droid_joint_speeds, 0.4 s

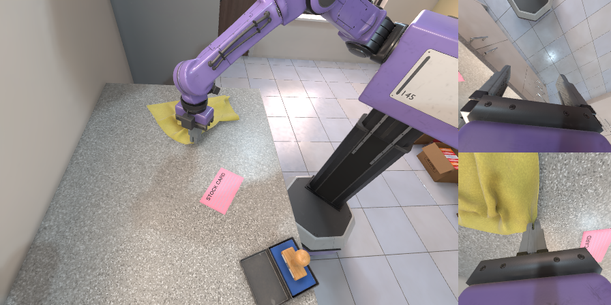R joints 124 24 -10 66 12 -64 -21, 573 -479 35, 1 0 -100, -29 96 0, 3. L joints 138 38 66 107 93 107 -154, 429 125 263, 0 0 -100, 0 100 0, 94. Torso joints 783. Camera 876 -148 537, -52 -34 -78, -65 76 10

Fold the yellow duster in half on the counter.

[0.06, 0.02, -0.02, -0.01, 0.00, -0.06, 0.00, 0.97, 0.00, 0.00, 0.00, 0.01, 0.00, 0.00, 0.00, 0.00, 0.000]
